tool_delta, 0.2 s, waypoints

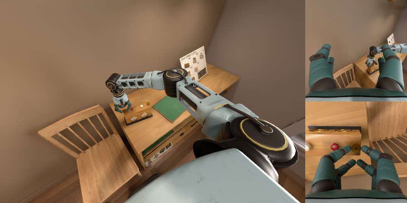R -192 541 416, 0 100 0, -91 0 -42, 23, tips 18 -19 131, 19 20 132, -19 9 127, -19 -8 128. L -375 111 132, 7 14 99, 100 1 -7, 112, tips 19 66 131, 19 -66 131, -19 -66 131, -19 66 131. Base. Head -33 48. Camera 672, 0 75 66, 100 0 0

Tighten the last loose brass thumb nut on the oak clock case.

R504510500500500434510t500496499i500505499m500511503r500488503 L500500500 B500500500
